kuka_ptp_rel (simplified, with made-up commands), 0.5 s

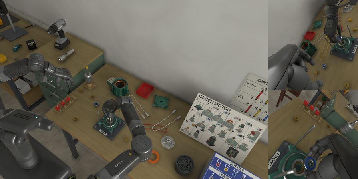R joints 93 18 -96 72 117 -54 -45, 524 40 131, 0 2 -100, 0 100 2, 28, tips 14 19 125, 24 62 125, 6 62 125, -10 42 58, -22 41 52. L joints 126 70 -92 114 104 -75 13, 420 254 350, 0 0 -100, -82 57 0, 24, tips 16 -19 124, 15 -75 125, 6 -43 74, -10 -40 66, -22 -39 59. Torso joints 263. Base. Camera -37 -466 1225, 57 34 -75, 56 -83 5

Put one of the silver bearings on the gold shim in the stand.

R: PTP_REL {A1 -0.14, A2 0.27, A3 -0.01, A4 0.10, A5 0.01, A6 0.02, A7 -0.23}
R: GRIP(13.8)
R: SET_thumb({thumb_x 0.9, thumb_y 0.1, thumb_z 0.9})
R: SET_index({index_x -1.2, index_y -0.5, index_z 0.2})
L: PTP_REL {A1 -0.02, A2 -0.05, A3 -0.01, A4 0.01, A5 -0.03, A6 0.02, A7 0.05}
L: GRIP(24.3)
